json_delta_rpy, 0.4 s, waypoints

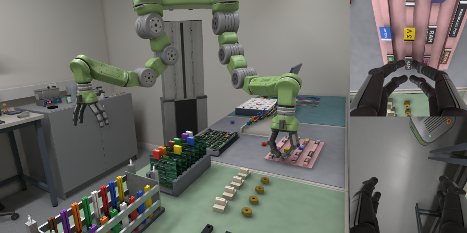R 229 -519 140, 0 0 -100, 57 82 0, 126, tips 18 -74 147, 18 74 147, -18 74 147, -18 -74 147. L 603 191 32, 9 -11 -99, 77 64 0, 12, tips 18 13 146, 18 -15 146, -18 -9 144, -18 10 145. Base. Camera 1348 -353 425, -95 19 -26, 21 98 -6

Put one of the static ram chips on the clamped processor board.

{"right": {"position": {"x": -0.6, "y": -0.4, "z": 0.0}, "rotation": {"roll": 0.3, "pitch": -0.2, "yaw": 0.3}, "middle": {"middle_x": 0.0, "middle_y": -0.1, "middle_z": 0.0}}, "left": {"position": {"x": -67.2, "y": -25.2, "z": 46.0}, "rotation": {"roll": 0.1, "pitch": -0.1, "yaw": 0.1}, "grip": 0.00, "thumb": {"thumb_x": 0.0, "thumb_y": -3.6, "thumb_z": -1.3}, "index": {"index_x": 0.0, "index_y": 6.2, "index_z": -2.1}, "middle": {"middle_x": 0.0, "middle_y": 0.4, "middle_z": 0.9}, "ring": {"ring_x": 0.0, "ring_y": 0.2, "ring_z": -0.2}}, "base": {"forward": 0.0, "left": -0.1, "turn_left": 0.0}}
